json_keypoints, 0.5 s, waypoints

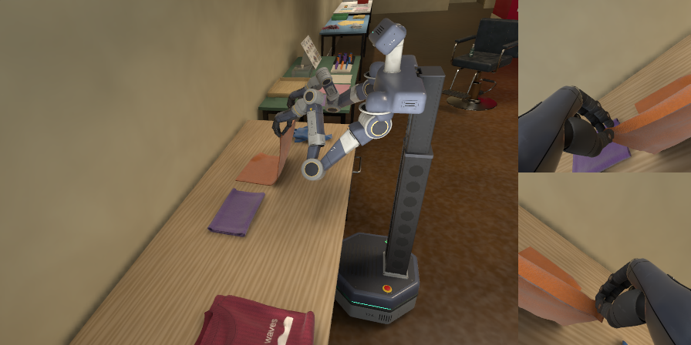R 484 -133 1129, 20 0 -98, 98 0 20, 0, tips 17 45 122, 21 53 125, 4 54 125, -12 49 122, -27 52 109. L 485 127 1131, 20 0 -98, -98 0 -20, 0, tips 15 -42 123, 22 -56 126, 4 -55 125, -12 -49 122, -28 -52 109. Base. Camera 114 1456 1801, 30 -79 -54, -95 -30 -9
{"right": {"points": [460.8, -132.5, 1247.1, 474.4, -132.6, 1127.5, 494.0, -132.6, 1131.4], "thumb": [17.1, 45.1, 121.9], "index": [20.9, 53.5, 124.7], "middle": [4.1, 54.1, 125.1], "ring": [-12.5, 49.3, 121.7], "little": [-27.1, 52.1, 109.5]}, "left": {"points": [461.5, 127.5, 1248.3, 475.7, 126.9, 1128.7, 495.3, 126.9, 1132.7], "thumb": [15.5, -41.6, 122.8], "index": [21.5, -55.8, 125.7], "middle": [4.1, -54.8, 124.8], "ring": [-12.4, -49.2, 121.8], "little": [-28.0, -52.1, 109.3]}, "base": [0.0, 0.0, 0.000]}

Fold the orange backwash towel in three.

{"right": {"points": [395.9, -131.2, 1236.8, 411.1, -131.6, 1117.3, 430.8, -131.6, 1121.6], "thumb": [17.4, 57.0, 116.7], "index": [20.1, 44.5, 120.9], "middle": [4.3, 49.5, 122.8], "ring": [-12.5, 49.3, 121.8], "little": [-27.0, 52.1, 109.5]}, "left": {"points": [397.1, 127.7, 1238.1, 412.4, 127.9, 1118.6, 432.0, 127.9, 1122.8], "thumb": [17.1, -56.2, 116.9], "index": [19.9, -45.4, 121.2], "middle": [4.8, -50.4, 122.7], "ring": [-12.4, -50.5, 121.8], "little": [-27.9, -53.0, 109.3]}, "base": [0.0, 0.4, 0.000]}
